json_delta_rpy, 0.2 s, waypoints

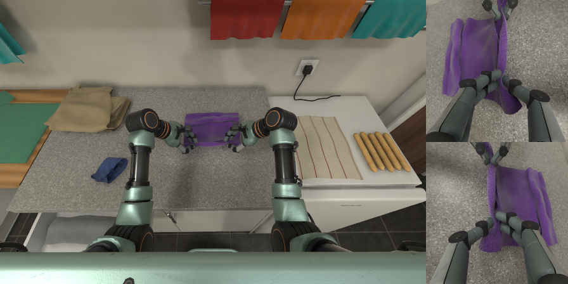R 536 -63 218, 23 57 -79, 96 1 29, 4, tips 0 -12 146, 12 6 147, -12 11 146. L 535 80 218, 27 -51 -82, -95 0 -31, 2, tips 0 17 145, 12 0 147, -12 -5 146. Base. Head 0 56. Camera 124 0 829, 56 0 -83, 0 -100 0

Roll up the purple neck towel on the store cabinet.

{"right": {"position": {"x": -0.4, "y": 0.1, "z": 22.2}, "rotation": {"roll": 0.2, "pitch": -0.4, "yaw": 0.2}, "grip": 0.00, "thumb": {"thumb_x": 0.0, "thumb_y": 10.1, "thumb_z": -4.0}, "index": {"index_x": 0.0, "index_y": -7.9, "index_z": -3.7}, "middle": {"middle_x": 0.0, "middle_y": -6.0, "middle_z": -2.3}}, "left": {"position": {"x": -0.4, "y": 0.1, "z": 22.1}, "rotation": {"roll": -0.4, "pitch": -0.4, "yaw": -0.2}, "grip": 0.00, "thumb": {"thumb_x": 0.0, "thumb_y": -7.3, "thumb_z": -2.3}, "index": {"index_x": 0.0, "index_y": 6.3, "index_z": -2.5}, "middle": {"middle_x": 0.0, "middle_y": 3.7, "middle_z": -1.4}}, "base": {"forward": -0.9, "left": 0.0, "turn_left": 0.0}, "head": {"pan": 0.0, "tilt": -0.3}}
